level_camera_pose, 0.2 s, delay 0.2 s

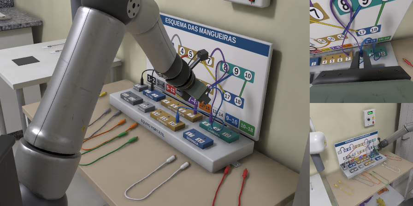R 160 471 1016, 55 67 50, 57 13 -81, 10. Base. Camera 639, 0 43 90, 100 -1 0
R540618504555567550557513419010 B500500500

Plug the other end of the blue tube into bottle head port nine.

R552627503565558549560500420000
